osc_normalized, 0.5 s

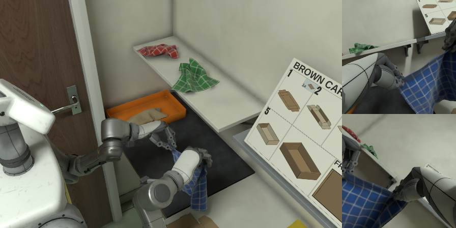R 549 -44 303, 73 15 -67, 61 30 73, 0, tips 17 43 136, 26 56 136, 6 54 135, -11 52 132. L 538 126 238, 47 -38 -79, -88 -16 -45, 0, tips 17 -43 135, 25 -54 136, 6 -53 136, -11 -51 131. Base. Camera 96 -624 1108, 39 67 -64, 86 -51 -1

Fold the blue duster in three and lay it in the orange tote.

[-0.004, -0.190, -0.193, 0.093, 0.093, 0.015, 0.99, 0.000, 0.000, 0.000, 0.000, 0.000, 0.000, 0.000, 0.000, 0.000, 0.000, 0.000, 0.000, -0.019, -0.146, 0.044, 0.398, -0.185, 0.080, 1.00, 0.000, 0.000, 0.000, 0.000, 0.000, 0.000, 0.000, 0.000, 0.000, 0.000, 0.000, 0.000, 0.000, 0.000, 0.000]
